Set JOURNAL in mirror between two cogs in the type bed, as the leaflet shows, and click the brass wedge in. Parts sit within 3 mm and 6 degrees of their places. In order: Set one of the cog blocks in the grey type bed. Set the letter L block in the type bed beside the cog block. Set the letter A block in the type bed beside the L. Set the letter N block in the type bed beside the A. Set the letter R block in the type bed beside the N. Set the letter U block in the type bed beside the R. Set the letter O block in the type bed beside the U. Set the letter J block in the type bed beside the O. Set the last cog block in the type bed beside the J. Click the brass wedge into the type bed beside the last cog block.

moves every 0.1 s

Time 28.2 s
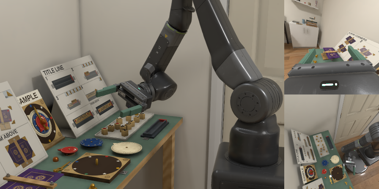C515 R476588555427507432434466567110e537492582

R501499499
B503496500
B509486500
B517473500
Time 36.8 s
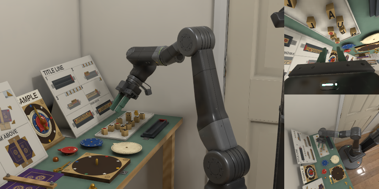C515 R471628667445574462556500417033e547548613

R500509499e501514499
R501505499e500507500
hold
hold
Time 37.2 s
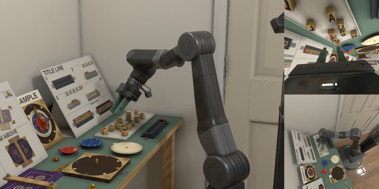C515 R471629667445574462556500417033e548552613

R501503499
R502506499
R503511499
R503516499
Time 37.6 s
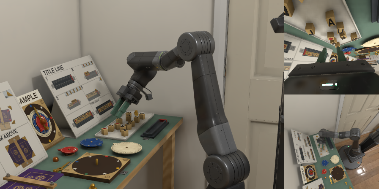C515 R472633667445574462556500417033e547552613

R502518500
R501518499
R500515499
R500511499
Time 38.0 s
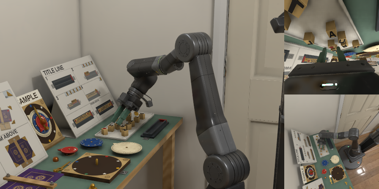C515 R472641667445574462556500417033e546553616

R501508499
R501506499
hold
hold
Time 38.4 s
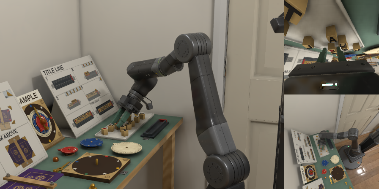C515 R472643667445574462556500417033e545554617

R500499499500500500467
hold
hold
hold
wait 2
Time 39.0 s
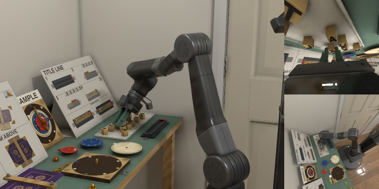C515 R472643667445574462556500417021e545554617

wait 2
R500496499
R500491499
R501485499
R501481498
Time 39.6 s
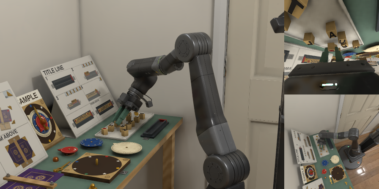C515 R472639667445574462556500417021e546553616

R502481498500503500500
R503485498500507500500
R508490496500516501500
R513494493500525500500
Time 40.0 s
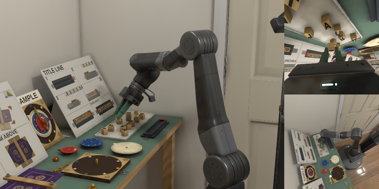C515 R474633666440574470545500411021e551550609

R517496492501532500500
R519498491501537500500
R520499491500539500500
R519500491500537499500
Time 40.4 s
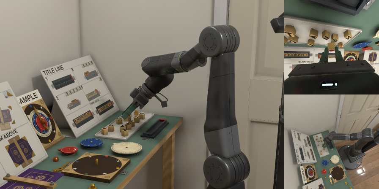C515 R482632663433574505492500400021e565545589

R516500493500532499500
R513500495500526500500
R511500496500523500500
R511500495500522500500
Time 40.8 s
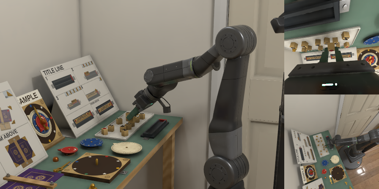C515 R488632660442575532451500413021e575544579

R510499495500522500500
R509499496500522500500
R510500496500522500500
R511500495500523501500
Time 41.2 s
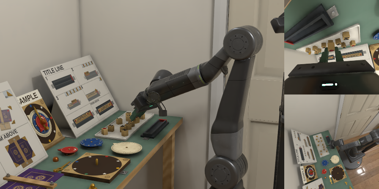C515 R493632658456575550425500433021e580545577

R513500495500526501500
R514500495501529500500
R516500494501533500500
R517500493500537501500
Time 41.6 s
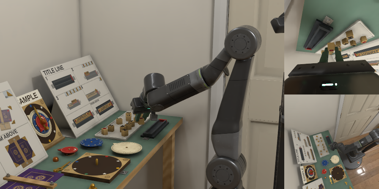C515 R499632656481574565404500472021e579544578

R518502493500538500500
R517504493499535500500
R513506494499528500500
R510506495499521500500
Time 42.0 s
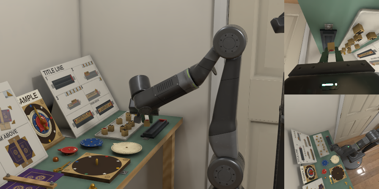C515 R506634653515574566403499522021e569544582

R506504497500513500500
R503502499500506500500
hold
hold
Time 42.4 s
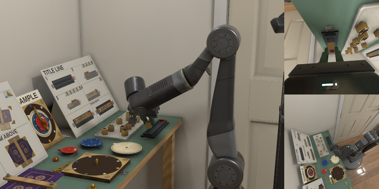C515 R508635652523574563406499534021e566544583

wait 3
R500500501
hold
hold
R501501500
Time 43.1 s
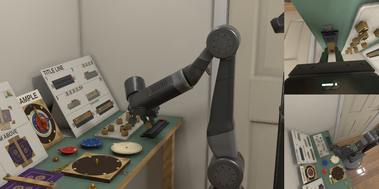C515 R508635652523574563406499534021e565544583

R501505501
R501509501
R500511501
R500511500
